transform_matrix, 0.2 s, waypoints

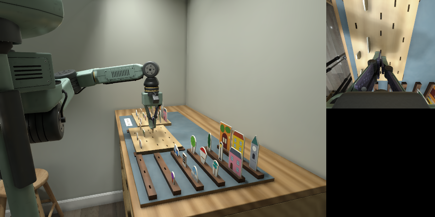R 677 -67 91, 0 0 -100, 71 -70 0, 2. Base. Camera -54 -545 369, 84 49 -23, 50 -87 -1
matrix: 0.702 0.712 -0.004 0.677 0.712 -0.702 -0.002 -0.067 -0.004 -0.002 -1.000 0.091; gripper: 0.002
base: 0.000 0.000 0.000

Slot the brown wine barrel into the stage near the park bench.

matrix: 0.702 0.712 0.003 0.680 0.712 -0.702 0.001 -0.066 0.002 0.001 -1.000 0.080; gripper: 0.000
